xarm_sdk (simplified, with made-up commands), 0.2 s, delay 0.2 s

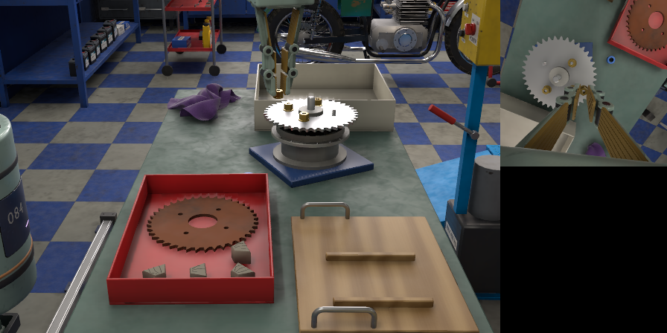R 642 211 181, -1 0 -100, -95 -30 1, 16. Camera 635 -1069 561, -4 91 -41, 100 4 -1
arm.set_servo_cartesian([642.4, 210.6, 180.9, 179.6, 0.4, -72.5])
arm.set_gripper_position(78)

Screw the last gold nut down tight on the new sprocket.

arm.set_servo_cartesian([693.4, 204.0, 192.4, 179.9, 0.0, -35.3])
arm.set_gripper_position(48)
